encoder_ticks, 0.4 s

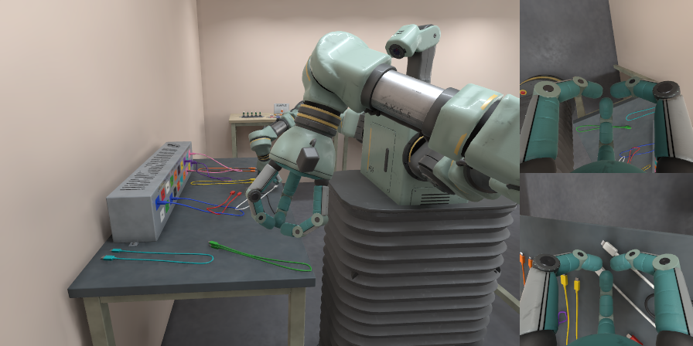R joints 101 69 -116 114 -151 132 114, 351 -492 37, -25 -48 -84, 38 75 -54, 13, tips 0 -14 133, 13 7 133, -12 7 133. L joints 131 73 -101 120 -129 124 21, 420 409 269, 36 13 -93, 87 32 38, 12, tips 0 14 132, 12 -7 132, -12 -7 133. Torso joints 278. Base. Camera 459 829 487, -4 -95 -30, -100 4 -2
3195,2830,723,3351,330,3545,3351,13,0,-14,133,13,7,133,-12,7,133,3543,2882,902,3410,577,3463,2285,12,0,14,132,12,-7,132,-12,-7,133,278,0,0,2048

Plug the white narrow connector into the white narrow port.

3133,2858,755,3351,348,3476,3394,13,0,-15,133,13,7,133,-12,7,133,3543,2882,902,3409,577,3463,2285,13,0,14,133,12,-7,133,-12,-7,133,278,0,0,2048
